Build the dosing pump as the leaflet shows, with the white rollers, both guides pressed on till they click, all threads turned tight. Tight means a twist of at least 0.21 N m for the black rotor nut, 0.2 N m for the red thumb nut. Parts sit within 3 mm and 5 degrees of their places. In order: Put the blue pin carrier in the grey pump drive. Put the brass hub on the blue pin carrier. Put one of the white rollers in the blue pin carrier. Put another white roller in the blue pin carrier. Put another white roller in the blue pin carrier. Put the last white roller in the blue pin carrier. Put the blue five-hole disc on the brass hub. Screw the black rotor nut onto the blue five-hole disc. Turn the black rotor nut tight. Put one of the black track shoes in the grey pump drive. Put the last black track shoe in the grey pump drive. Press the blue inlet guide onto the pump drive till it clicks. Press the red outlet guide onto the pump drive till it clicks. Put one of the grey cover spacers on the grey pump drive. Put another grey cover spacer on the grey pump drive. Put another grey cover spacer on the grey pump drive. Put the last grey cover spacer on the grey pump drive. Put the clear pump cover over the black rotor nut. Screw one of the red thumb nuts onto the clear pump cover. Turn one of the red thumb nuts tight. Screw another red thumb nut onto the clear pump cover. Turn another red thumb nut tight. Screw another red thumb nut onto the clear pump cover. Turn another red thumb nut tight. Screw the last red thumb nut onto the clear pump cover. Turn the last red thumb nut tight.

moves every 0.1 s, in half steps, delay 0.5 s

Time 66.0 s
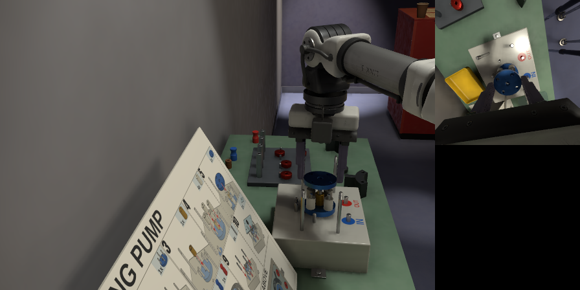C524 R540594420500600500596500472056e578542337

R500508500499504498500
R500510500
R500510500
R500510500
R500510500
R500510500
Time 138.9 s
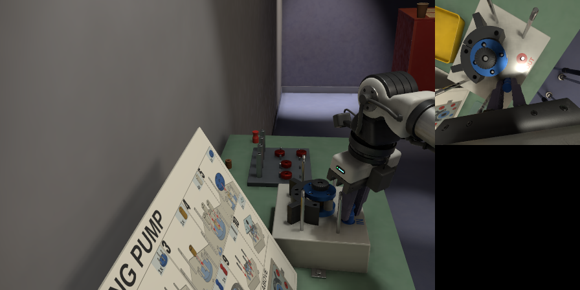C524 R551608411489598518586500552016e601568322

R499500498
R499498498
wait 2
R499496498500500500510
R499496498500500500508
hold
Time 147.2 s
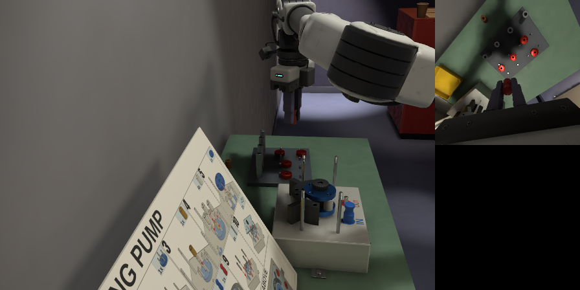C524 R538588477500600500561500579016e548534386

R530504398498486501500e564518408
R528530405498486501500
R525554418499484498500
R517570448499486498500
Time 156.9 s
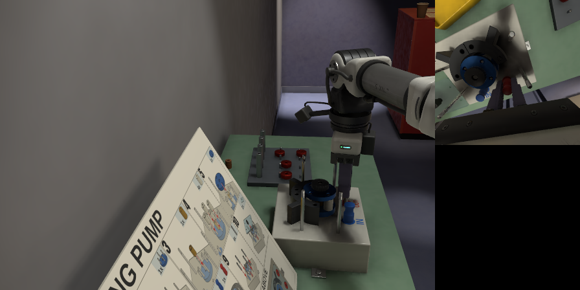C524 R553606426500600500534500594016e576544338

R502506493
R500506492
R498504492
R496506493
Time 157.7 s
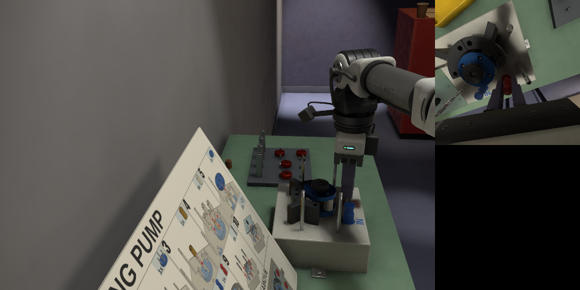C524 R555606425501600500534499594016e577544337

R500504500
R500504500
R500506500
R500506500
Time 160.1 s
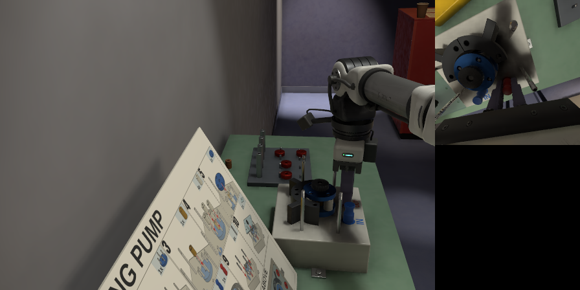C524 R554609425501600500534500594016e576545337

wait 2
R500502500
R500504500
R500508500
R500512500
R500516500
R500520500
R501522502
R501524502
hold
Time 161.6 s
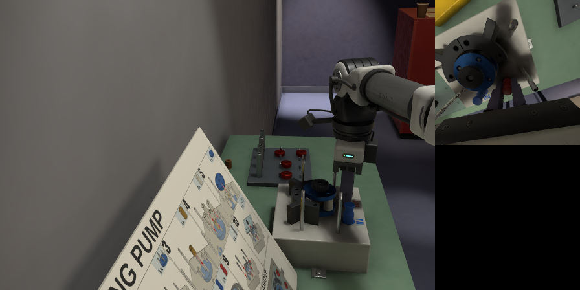C524 R554609425500600500534500594016e576545337

hold
hold
R500500500500500500500
hold
hold
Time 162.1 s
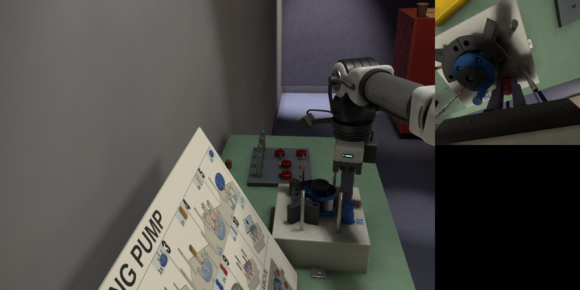C524 R554609425501600500534500594016e577545337

hold
R500500500500500500510
R500500500500500500508
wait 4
R500498500
R500482500
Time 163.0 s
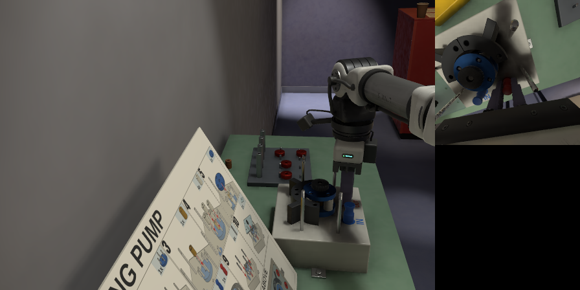C524 R554609425501600500534500594016e576545337

R500462500501500502500
R499446498501502502500
R498440501
R492432508499510498500
R485428521498520499500
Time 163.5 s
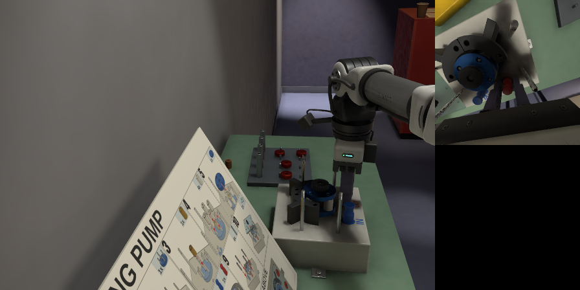C524 R554608425501600500534500594024e577545337

R470438541498526501500
R455456564500528500500
R446476577499530498500
R442492582500530500500
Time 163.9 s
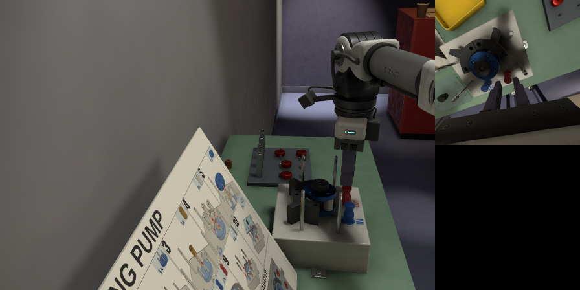C524 R554598425499600501535500594024e578540337

R442506582500528500500e435516580
R444518582500528500500e441520580
R445532579501530502500
R448544574501530502500
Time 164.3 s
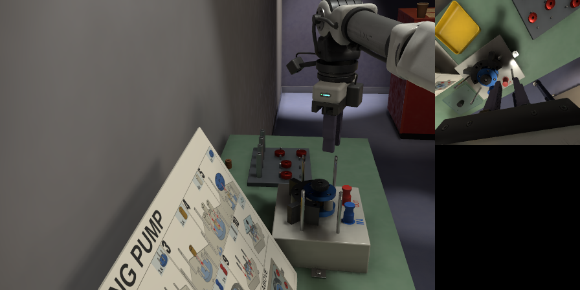C524 R547584436500600500553500585024e571535346

R451552571502528499500
R451556571502528499500
R455552564501526502500
R461546556501524502500
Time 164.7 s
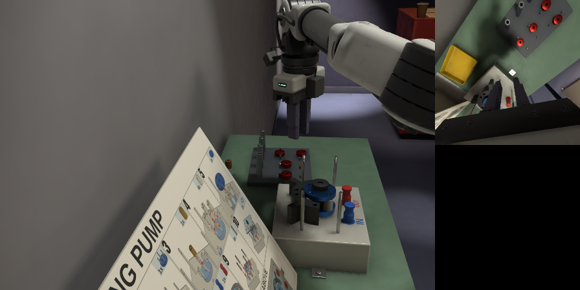C524 R534586453501600500570500571024e557537364

R468534544502518501500
R477526531502512501500
R488514516501508502500
R496506507
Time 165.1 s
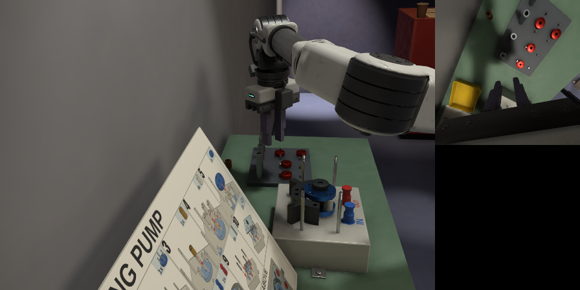C524 R524597469501600500584499555024e548543379

hold
hold
R502512499
R504524499
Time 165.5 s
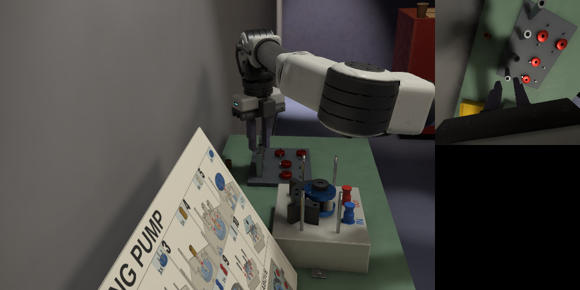C524 R518603477500600500590500544024e544548390

R502530499
R500530500
R500524500
R500518500
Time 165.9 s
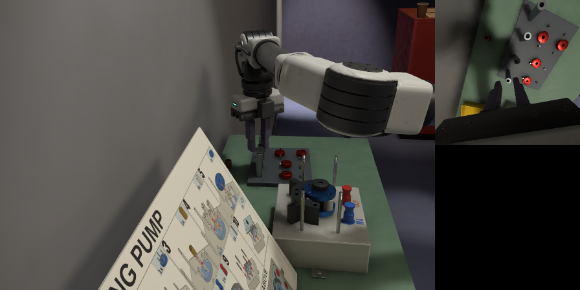C524 R518604478500600500590500544024e544548391

R500510500
hold
hold
R500500500500498500475
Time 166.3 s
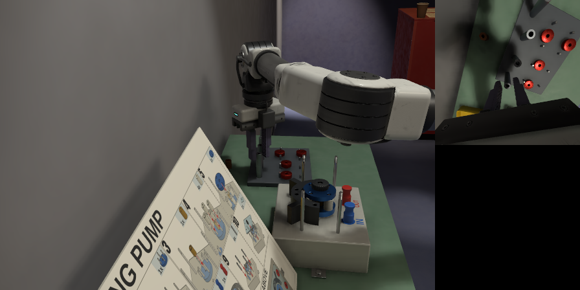C524 R518610478500600500590500544024e544551390

hold
hold
hold
hold
hold
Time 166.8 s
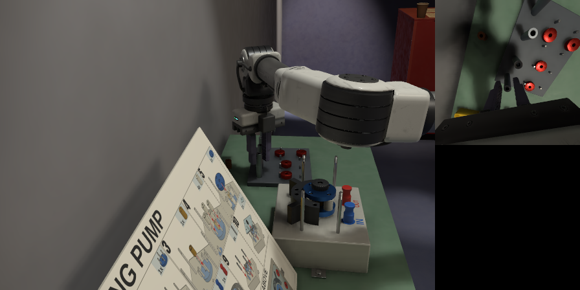C524 R518612478500600500590500544024e544552390

R500496500
R502478499
R503458495
R509440479
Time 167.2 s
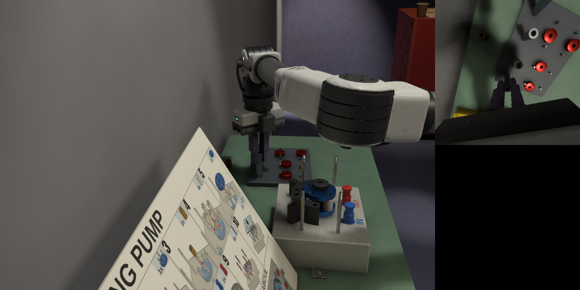C524 R518612478500600500590500544012e544552390

R516428460
R524426444499502498500
R530426434
R532428429
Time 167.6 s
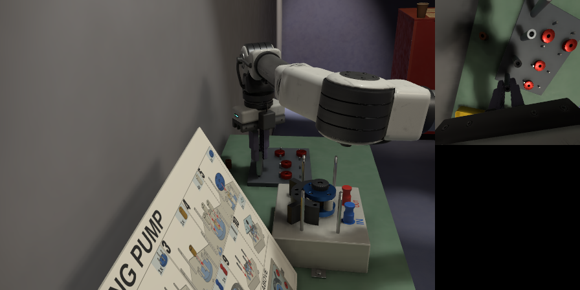C524 R518609478500600500590500544012e544551390

R532430427e533472433
R534432426e536476434
R534440426e538482434
R534468426
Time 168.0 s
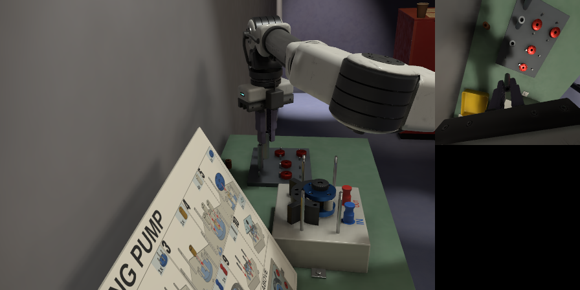C524 R522594468500600500590500544012e547544383

R533496431500500500500
R526512445
R517514462
R509508481
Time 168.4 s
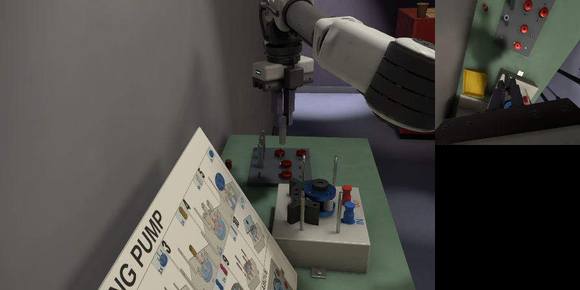C524 R529579453500600500590500544012e554537368

hold
hold
hold
R501502502
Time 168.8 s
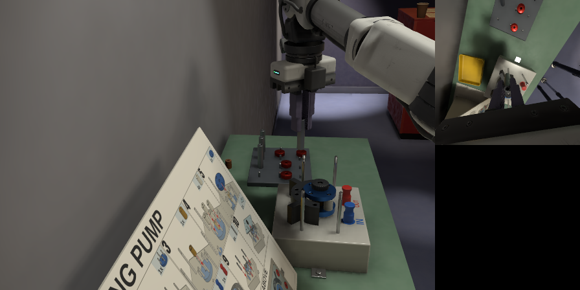C524 R535578441500600501590500544012e562537355

R501506504500502500500
R501508504
R501508502
R500510500
R500510500
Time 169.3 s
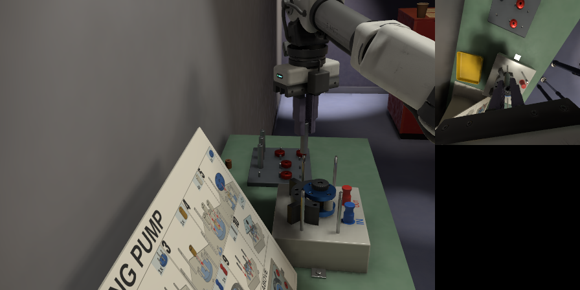C524 R536579438500600500590499544012e563538353

R500510500
hold
hold
hold
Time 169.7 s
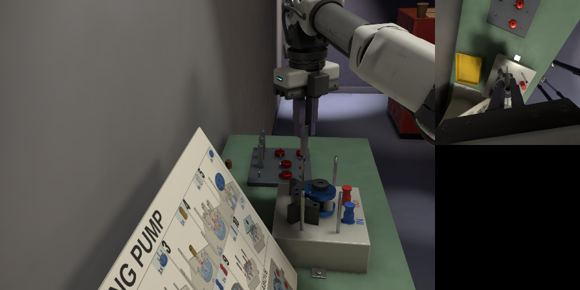C524 R537580439500600500590500543012e563539353

R500512500
R500528500
R500538500
R501544502
R501546502
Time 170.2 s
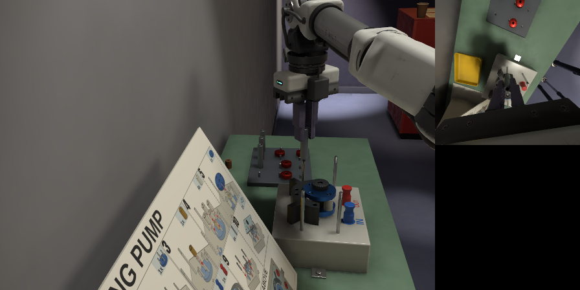C524 R537582439500600500590500543012e563539353

R501546502
R501540502
R501534502
R501524502
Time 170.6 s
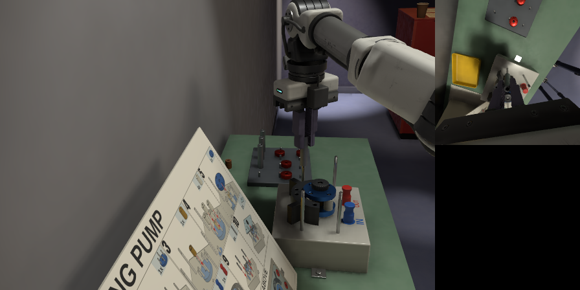C524 R536587439501600500590500543012e563542352

R501518502
R501510502
hold
hold
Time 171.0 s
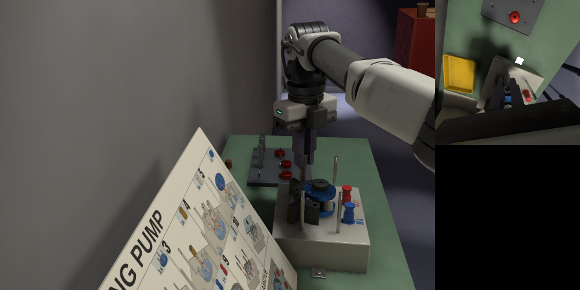C524 R536596438501600500590499543012e562546352

R500500500
hold
hold
hold
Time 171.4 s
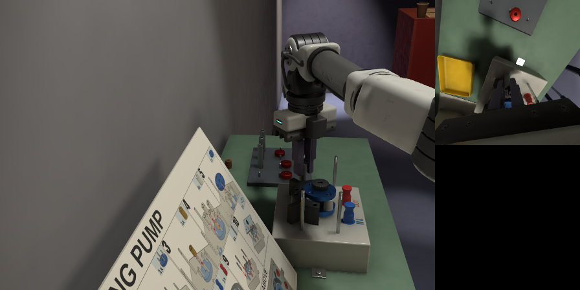C524 R536600438500600500590500543012e562548351

R500500500500500500510
R500500500500500500508
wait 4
R500492500
R501474502
R499454504500500500503
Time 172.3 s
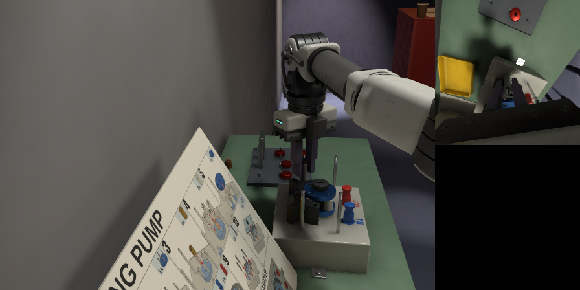C524 R536600438500600500590500543020e562548351

R499440504
R493442519
R482456548
R474478578
R471506591
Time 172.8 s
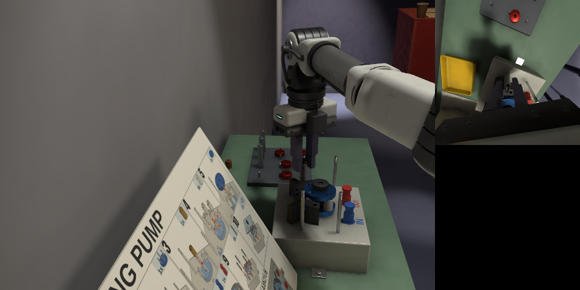C524 R536596439500600500590500543020e562547352

R470528593
R470542593500500500500
R470546593
R469548591
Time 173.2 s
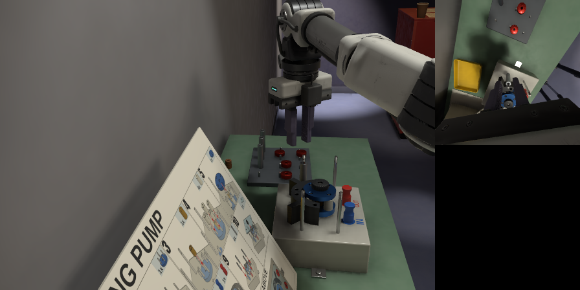C524 R534586446500600500590499543023e560541357

R472546586
R476544579
R479536568
R483528550
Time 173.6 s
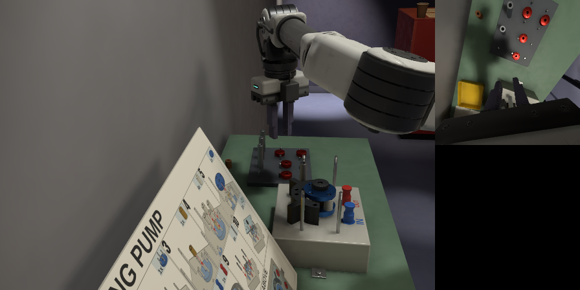C524 R528592466501600500590499543023e550541376

R488518532
R494508514
hold
R500500500500500500500
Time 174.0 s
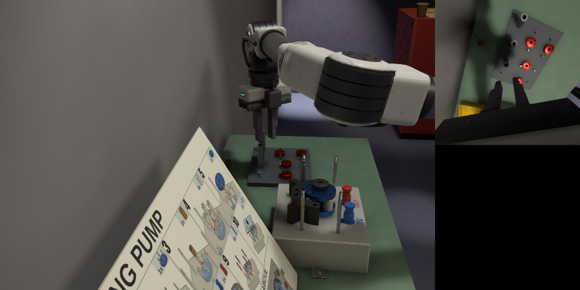C524 R522601484501600500590499543023e544545394

hold
hold
R500512500
R502524501
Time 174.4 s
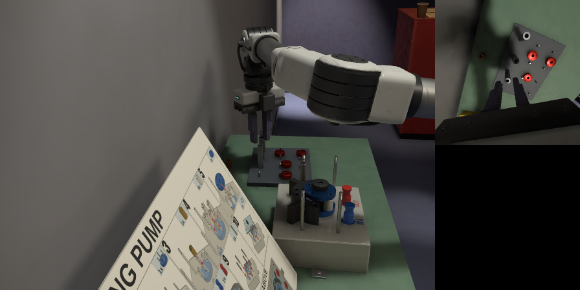C524 R520604490500600500590500543023e543548402

R502530501
R500530500
R500526500
R500518500
R500510500
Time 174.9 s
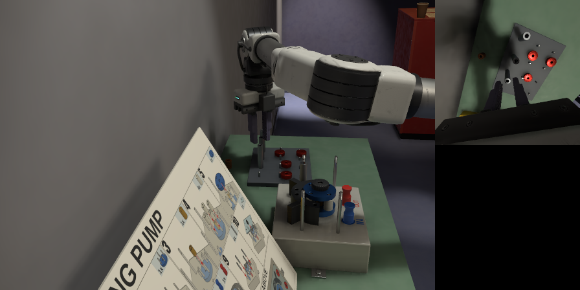C524 R520604490500600500590500543023e543548402

hold
hold
hold
R500500500500500500476
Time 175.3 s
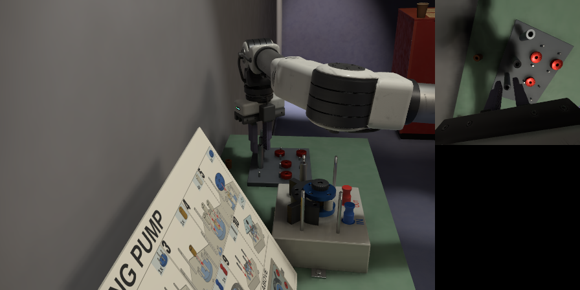C524 R520611490500600500590500543023e543551402

hold
hold
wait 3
R500490500
R500470500
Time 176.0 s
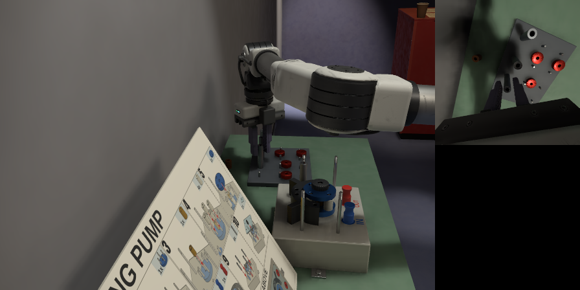C524 R520612490500600500590500543023e542552402

R504452493
R511440480e505476480
R522438461
R534444441500500500500
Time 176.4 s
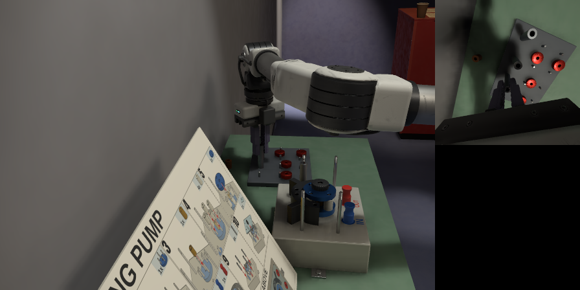C524 R520612490500600500590500543012e542552402

R540450427
R543452424
R543452424
R543452424
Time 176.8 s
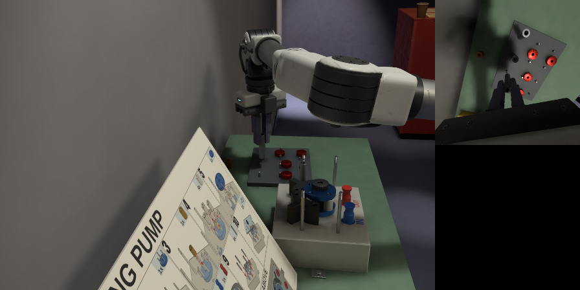C524 R521603488500600500590500543012e543547400

R545452423500500500500
R545452423
R545456423
R545460421
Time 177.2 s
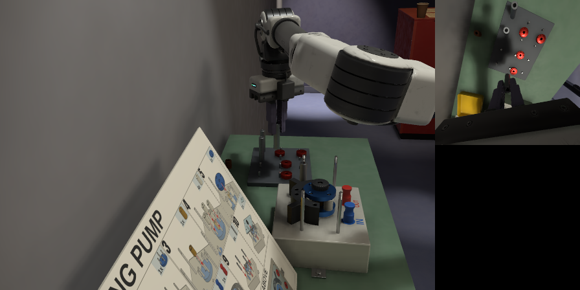C524 R529592474500600500590500543012e547541385

R542476424
R540498433
R533512445
R522514461
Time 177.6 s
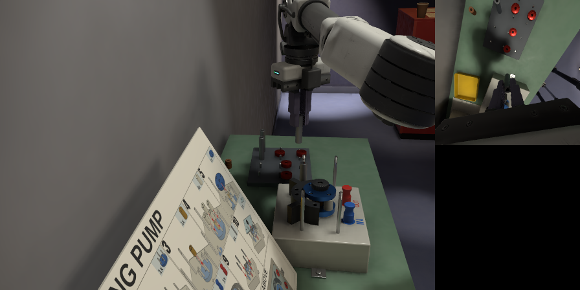C524 R539582458499600501590500543012e554536368

R515510477e513516478
R506506490
hold
hold
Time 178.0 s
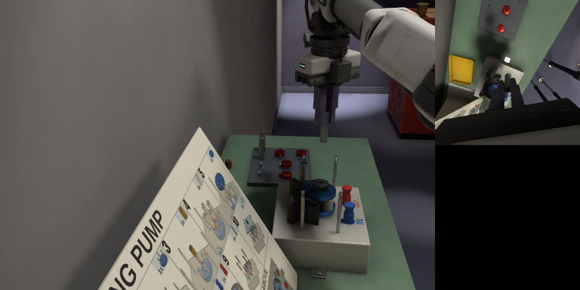C524 R548577442500600501590500543012e564536354

hold
R500502500
R500504500
R502508499
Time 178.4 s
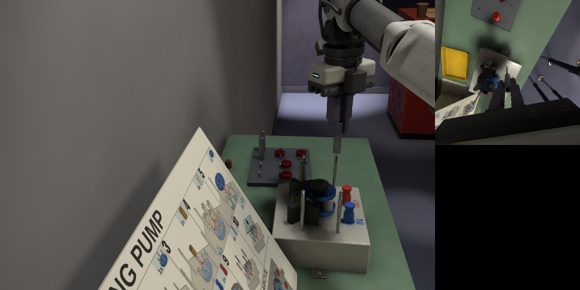C524 R551579436500600500590500543012e567539348

R502510501
R501510502
R500510500
R500512500
R501510502500500500500
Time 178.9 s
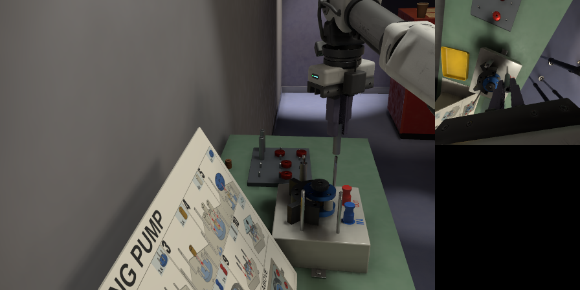C524 R551579436500600500590500543012e567539348

hold
hold
R501512502
R501526502
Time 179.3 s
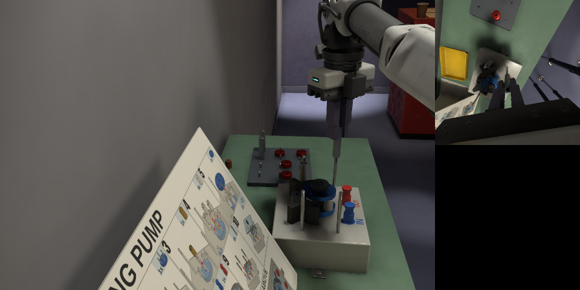C524 R551581436500600500590500543012e567539348

R501538502
R501544502
R501548502
R501546502
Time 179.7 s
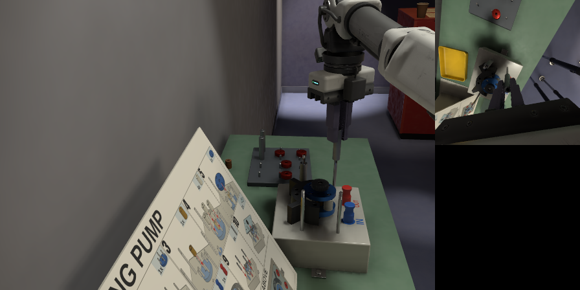C524 R551582436500600499590500543012e567539348

R502540501
R503534503
R501528504
R501518504
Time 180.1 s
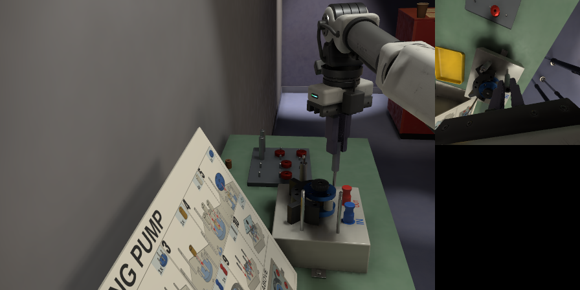C524 R551589436500600499590500543012e566543348

R503510503
hold
hold
R500500500500500500500
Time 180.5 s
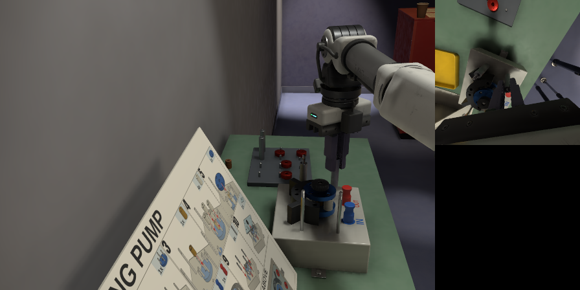C524 R551598436500600499590500543012e566547347

hold
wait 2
R500500500
hold
hold
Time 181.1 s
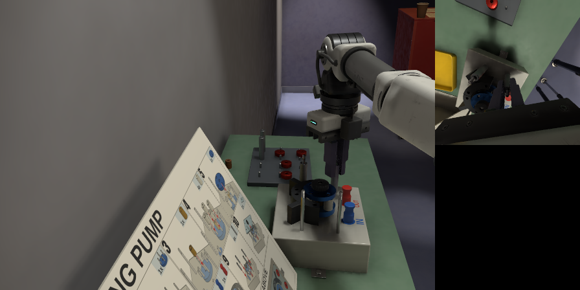C524 R551600436500600499590500543012e566548347

hold
R500500500500500500510
R500500500500500500508
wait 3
R500488500
R501470502500500500503
R501452504
R499442504
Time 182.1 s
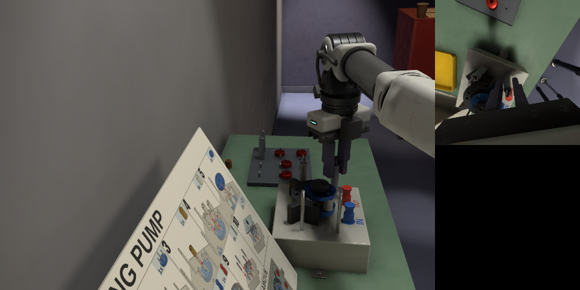C524 R551600436500600499590500543020e566548346

R489444522
R478454548
R468474571
R462498583
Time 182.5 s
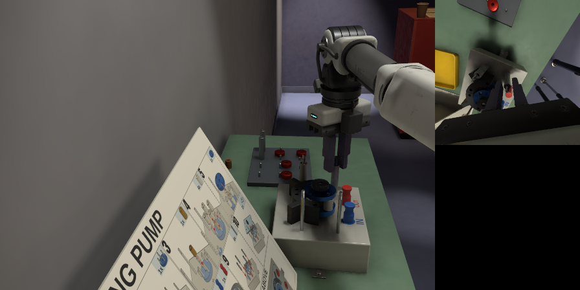C524 R551596436500600500590500543020e566546347

R460516588
R460526588
R460532588
R460534588
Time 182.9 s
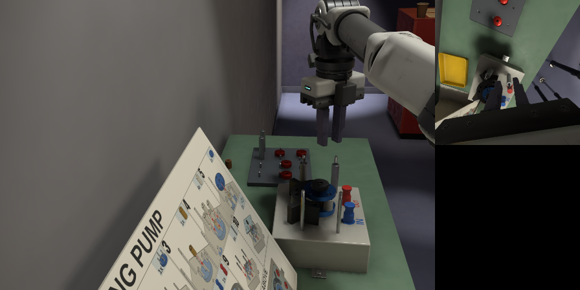C524 R548585443500600500590500543023e563540352

R460534588
R460534588
R460536588502500499500
R460536588
